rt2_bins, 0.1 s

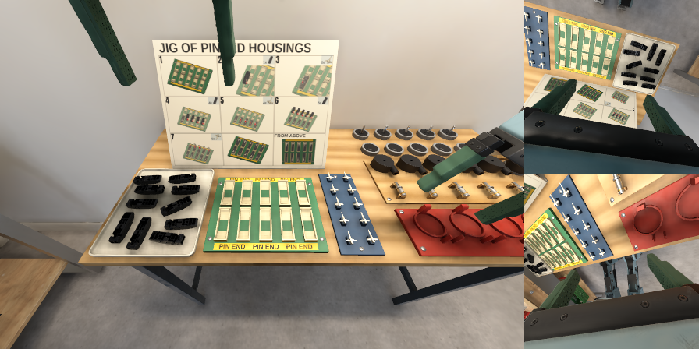R 396 -302 125, -5 41 -91, -24 -89 -39, 110. L 465 99 281, 0 0 -100, 0 100 0, 110. Base. Head 0 48. Camera 236 0 356, 67 0 -74, 0 -100 0

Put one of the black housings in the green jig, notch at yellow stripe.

0 131 138 125 122 127 134 0 128 128 128 128 128 128 0 128 128 128 128 128
